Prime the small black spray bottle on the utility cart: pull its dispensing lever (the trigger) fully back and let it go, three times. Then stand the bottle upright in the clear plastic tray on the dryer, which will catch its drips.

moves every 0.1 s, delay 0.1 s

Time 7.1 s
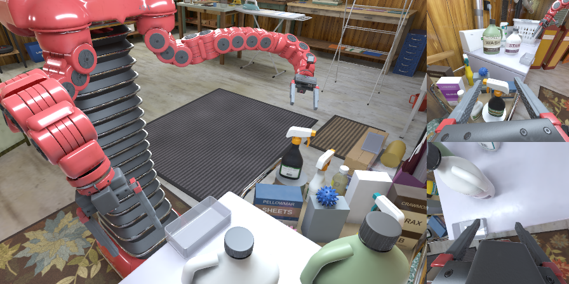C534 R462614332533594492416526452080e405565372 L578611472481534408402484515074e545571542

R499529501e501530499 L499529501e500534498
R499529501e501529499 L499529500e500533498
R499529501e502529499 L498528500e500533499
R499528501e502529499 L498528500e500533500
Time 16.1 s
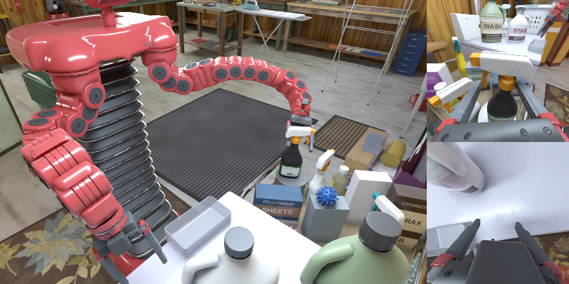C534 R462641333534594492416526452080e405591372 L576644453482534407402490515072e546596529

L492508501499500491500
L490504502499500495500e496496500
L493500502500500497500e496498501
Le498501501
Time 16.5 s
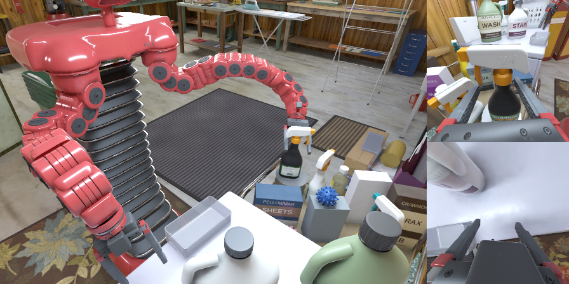C534 R462641333534594492416526452080e405591372 L574647453486534407401500515072e544594529

hold
L499499501
hold
L499499501
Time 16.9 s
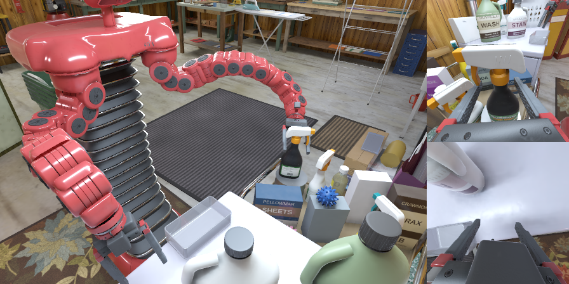C534 R462641333534594492416526452080e405591372 L574647453486534407401500515072e544594529

hold
L500499501500500500470
L503499504501498499500e496507506
L500499504501497500500e489511511
L495498503500496500500e484512512
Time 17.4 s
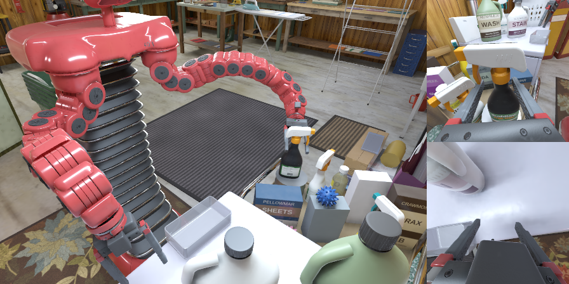C534 R462641333534594492416526452080e405591372 L575647454488535407401501513049e543595530

L492499502499496501500e484511510
R500499500 L493498501500498500500e489506506
L495497502503500500500e494500503
R500499501 L497495502507503499500e500495499
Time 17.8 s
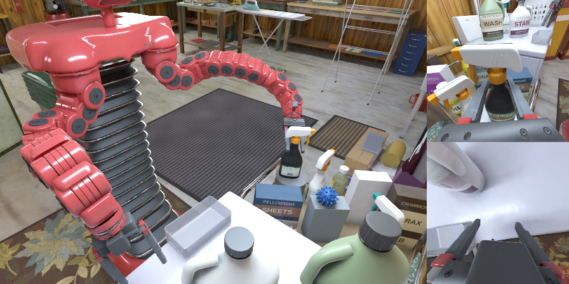C534 R462641332534594492416526453080e405591371 L573647454490536407401500511042e539597532

L498493503510506498500e505489495
L498493503511507498500e506487493
L498494503510506498500e506490493
L498496502508504499500e504495495
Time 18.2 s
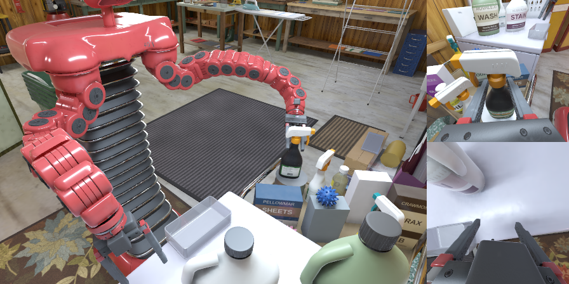C534 R462641333534594492416526452080e406591372 L572645455485546413401500517042e540593531

Le503498496
L499498501
hold
hold
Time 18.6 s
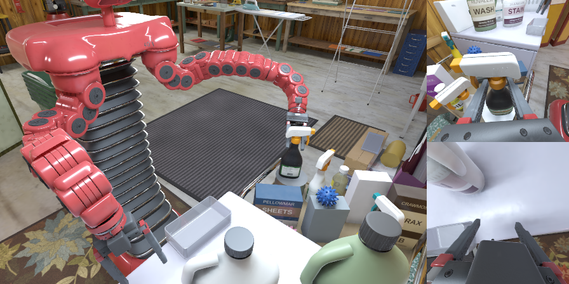C534 R461641333534594492416526452080e405591372 L572645456483550415402500519042e540592531

L499498501
L499498501500500500479
hold
Le501508502
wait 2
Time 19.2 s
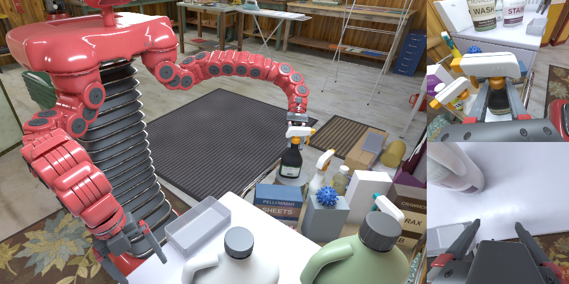C534 R461641333534594492416526452080e405591372 L572645456483550415402500519028e540593531

hold
hold
L498499500500500500490
Le500506501
hold
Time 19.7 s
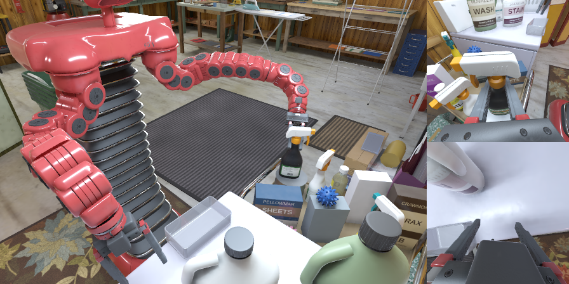C534 R462641333534594492416526452080e405591372 L572645456483550415402500519028e540594532

L499497501e500510504
L499487501e498506506
L499473501500499500500e495502509
L499454500499498500500e495495509
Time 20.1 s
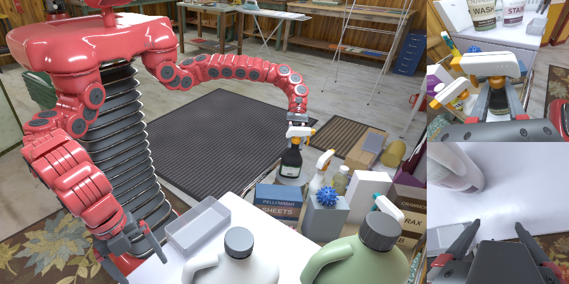C534 R462641333533594492416526452080e405591372 L572644456483550415402499519028e539596533

L499437501499497499500e496493510
Re502499499 L499428501e499494507
L498425500499497500500e503494503
L496428495498496500500e503489497
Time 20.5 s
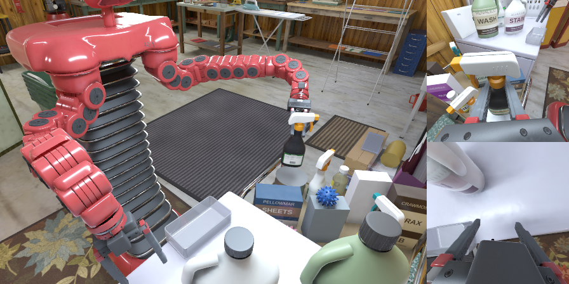C534 R461641333533594492416526452080e405591372 L572624455486551415401500517028e538592536

Re503501499 L491432487498495500500e502487489
Re503501499 L483442472499495500500e495486481
Re501496500 L474454458499494500500e491492471
Re501496499 L467472446499494500500e484503463
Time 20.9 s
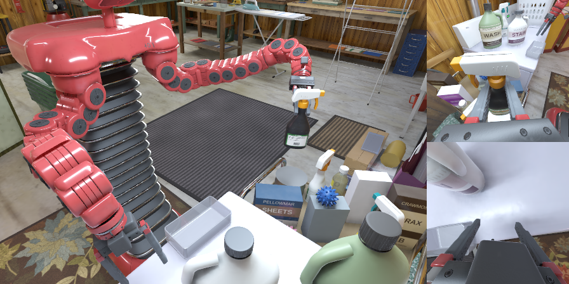C534 R462641333533594492416526452080e406592371 L570603450491551414401500511028e537587531

Re501497499 L464485441499493500500e481513456
Re502499499 L462492439499493500500e479521448
L461496439499493500500e477526438
L461497439499493500500e472527431
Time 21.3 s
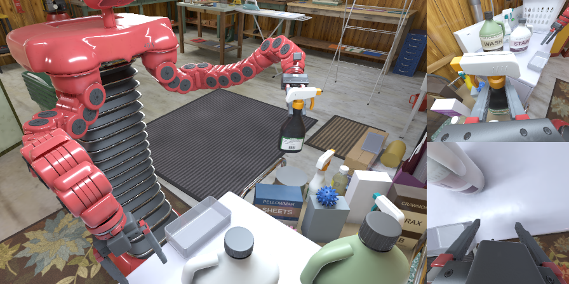C534 R461641333533594492416526452080e405591371 L559599430498551414400500503028e530593515

L460497440498493500500e467528424
L457496441498493501500e461527418
L455498444499492501500e452523417
L452500445499492501500
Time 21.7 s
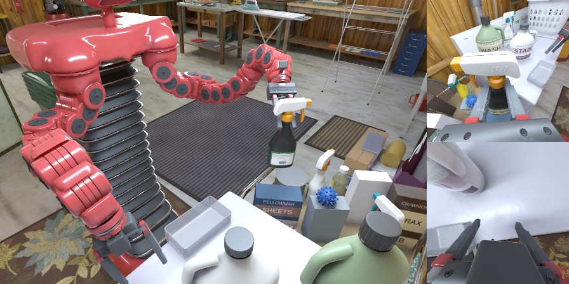C534 R461641332533594492416526452080e405591372 L546598410505550413400501495028e518602489

L450502448500492500500
L449501453500492500500
L448503457500492500500e429505438
L447502460500492500500e428506443
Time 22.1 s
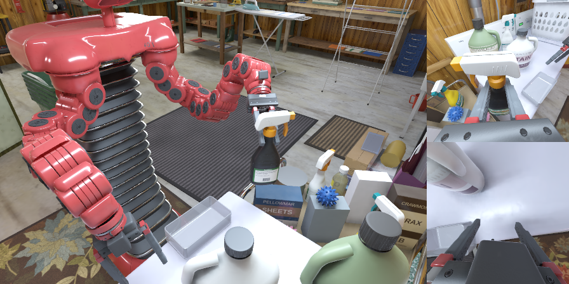C534 R461641332534594492416526452080e405591372 L531599393513550414401500485028e496604466

L443503461500492500500
L440503462500491500500
L436503464500491500500
L437503467500491499500
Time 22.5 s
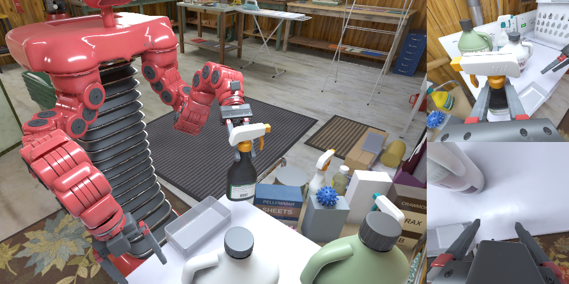C534 R461641332534594492416526452080e405591372 L513601379521550416403499476028e470606450

L439503470500492499500
R500498502 L448502476500493499500
L459500482500495499500
L474498489500497499500
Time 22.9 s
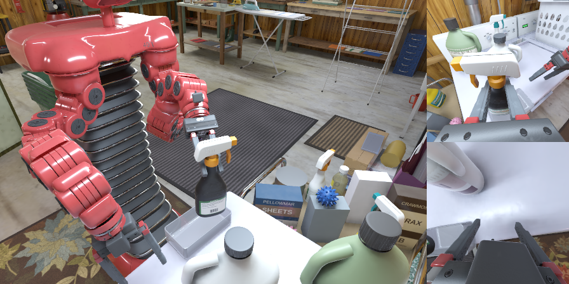C534 R461641332534594492416526452080e405591372 L494603369529550418406499466028e450607443

L486498495
hold
hold
hold
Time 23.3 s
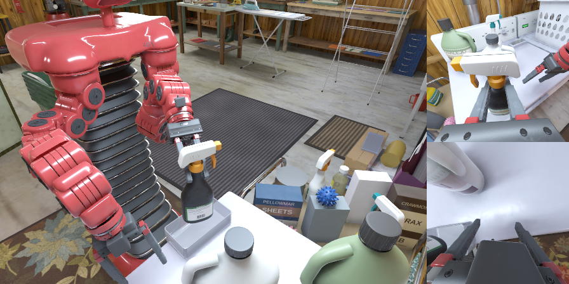C534 R461641332534594492416526452080e405591372 L489603366530550419406500465028e447607443

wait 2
L500497503
L501497504
hold
L500497503
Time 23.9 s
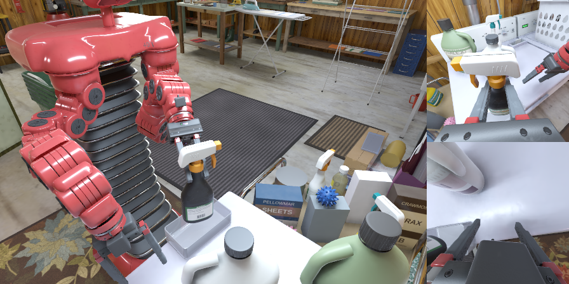C534 R461641332534594492416526452080e405591372 L490603367530550419406500465028e447607443

hold
hold
L499507503
L499518504
L499529504
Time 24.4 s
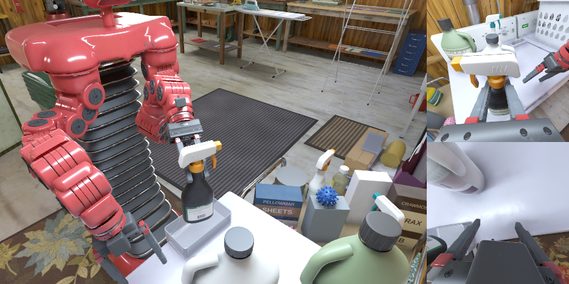C534 R461641332534594492416526452080e405591372 L490606367530550419406500465028e446609443

L499533503
L499531503
L498526502
L499517502
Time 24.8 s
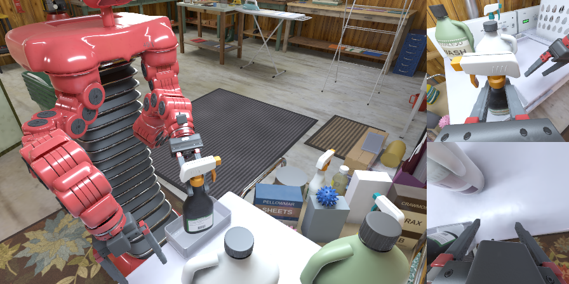C534 R461641332534594492416526452080e405591372 L489616367530550419406500465028e442617445

L500512502
hold
hold
hold
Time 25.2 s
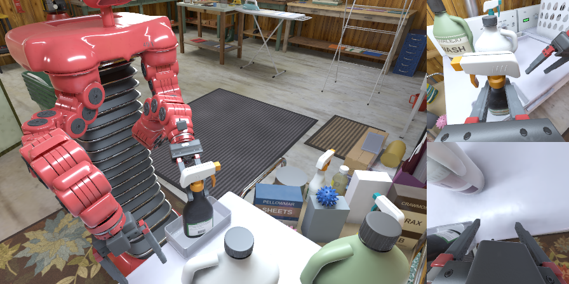C534 R461641333534594492416526452080e405591372 L489619367531549418406500465028e441619446

L500503501
hold
hold
L500501501501500500514
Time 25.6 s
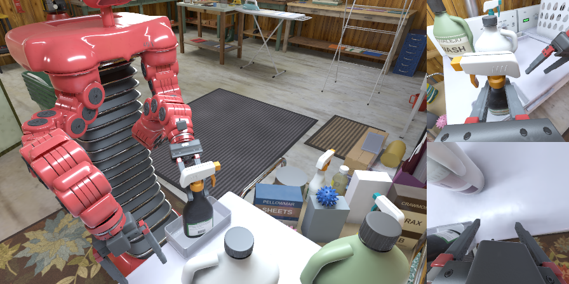C534 R461641333534594492416526452080e406591372 L489619367531549418406500465028e441620446

L500499501
hold
L500498502
L497493510
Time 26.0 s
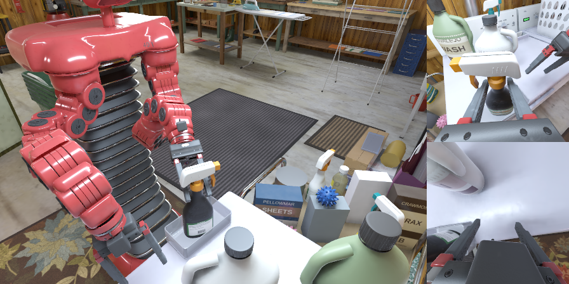C534 R462641332534594492416526452080e406591372 L489619367531550419406500465042e441619445

L493488518
L491484524
L490481527
L490475530e480474507
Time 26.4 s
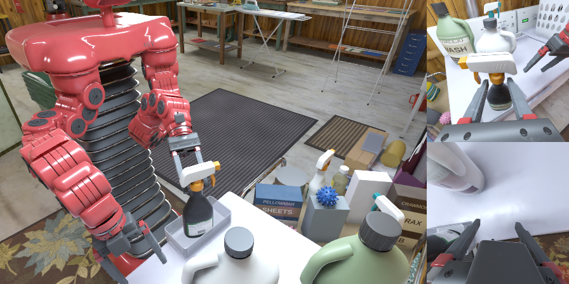C534 R461641332534594492416526452080e405591372 L487615373531549419406500465042e437616446

L489467532e480467506
L488459532e481460506
L489454532e485456506
L490459527e489461505
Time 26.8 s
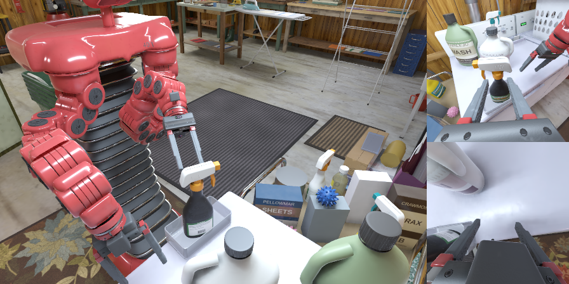C534 R461641332534594492416526452080e406591372 L483603383531549419406500465042e430604449

L493467521e493470504
L496481513
hold
hold
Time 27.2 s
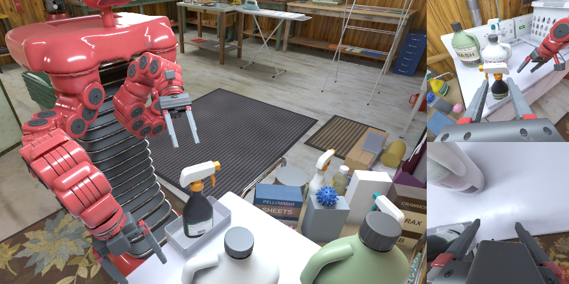C534 R461641332534594492416526452080e406591372 L481595388531550419406500465042e428596450

hold
hold
hold
hold
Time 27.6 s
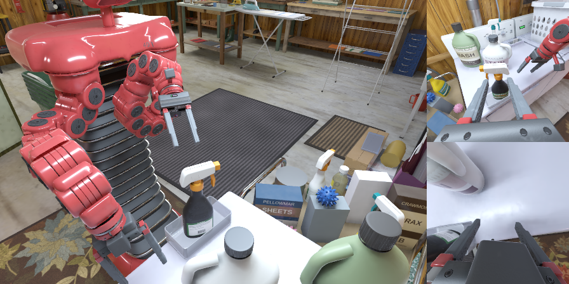C534 R461641332534594492416526452080e405591372 L481594388531550419406500465042e428596450

hold
hold
hold
hold
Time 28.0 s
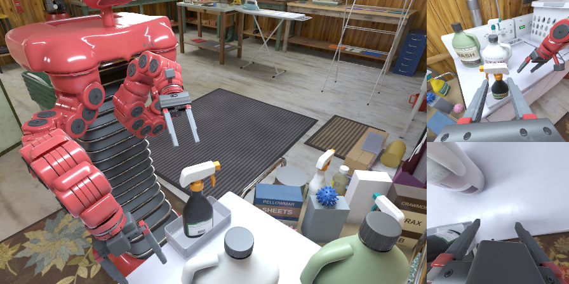C534 R461641332534594492416526452080e405591372 L481595388531550419406500465042e428596450

done
